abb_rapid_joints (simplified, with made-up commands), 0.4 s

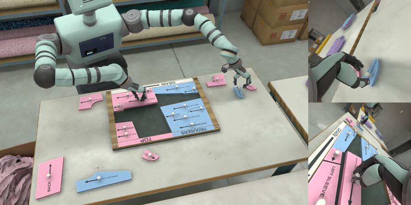R joints 115 42 -92 110 -130 53 -135, 496 77 43, 2 4 -100, 63 77 4, 6, tips 14 27 105, 20 46 105, 6 46 105. L joints 98 82 -96 60 -112 57 -146, 660 579 40, 0 0 -100, -77 -64 0, 32, tips 13 -17 105, 20 -62 106, 5 -61 105. Torso joints 125. Base. Camera 1269 -246 990, -58 30 -76, 47 88 -1
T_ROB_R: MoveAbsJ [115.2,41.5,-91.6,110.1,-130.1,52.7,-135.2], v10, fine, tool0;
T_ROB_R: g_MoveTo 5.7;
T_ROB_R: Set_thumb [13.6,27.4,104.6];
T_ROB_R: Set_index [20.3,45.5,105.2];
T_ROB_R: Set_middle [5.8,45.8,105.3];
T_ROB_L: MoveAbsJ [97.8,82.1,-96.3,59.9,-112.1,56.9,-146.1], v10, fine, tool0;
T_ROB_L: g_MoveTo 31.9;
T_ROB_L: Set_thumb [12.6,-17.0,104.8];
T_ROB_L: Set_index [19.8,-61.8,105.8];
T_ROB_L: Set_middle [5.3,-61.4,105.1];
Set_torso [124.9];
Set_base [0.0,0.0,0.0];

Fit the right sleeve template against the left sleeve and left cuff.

T_ROB_R: MoveAbsJ [115.2,41.5,-91.8,109.4,-128.1,51.0,-138.4], v10, fine, tool0;
T_ROB_R: g_MoveTo 0.0;
T_ROB_R: Set_thumb [13.9,31.4,103.6];
T_ROB_R: Set_index [20.2,43.6,104.8];
T_ROB_R: Set_middle [5.6,43.4,104.3];
T_ROB_L: g_MoveTo 32.2;
T_ROB_L: Set_thumb [12.7,-16.8,104.8];
T_ROB_L: Set_index [20.3,-62.4,105.7];
T_ROB_L: Set_middle [5.3,-61.3,105.2];
Set_base [0.0,-0.1,0.0];
